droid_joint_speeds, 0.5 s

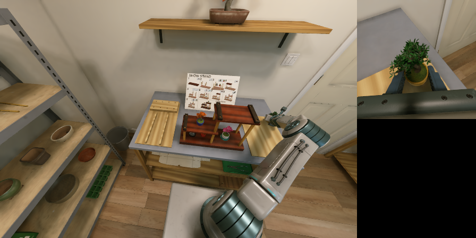R joints 45 69 19 62 10 3 -33, 750 -456 32, 71 -29 -64, -39 -92 -1, 45. Torso joints 529. Base. Camera 3 161 721, 68 10 -73, 15 -99 0

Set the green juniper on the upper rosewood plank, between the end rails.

[0.17, -0.47, 0.21, 0.67, 0.05, -0.27, 0.08, 0.62, 0.000, 0.000, 0.000, 0.000]
